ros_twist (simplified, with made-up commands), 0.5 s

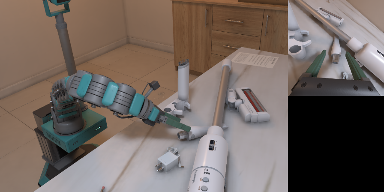R 821 4 62, 47 65 -59, 87 -46 18, 66. Camera 1279 -618 627, -61 61 -50, 74 67 -9

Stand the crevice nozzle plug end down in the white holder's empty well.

twist: {linear: {x: 0.004, y: 0.001, z: -0.002}, angular: {x: 0.00, y: -0.02, z: 0.01}}
gripper: {position: 0.066}
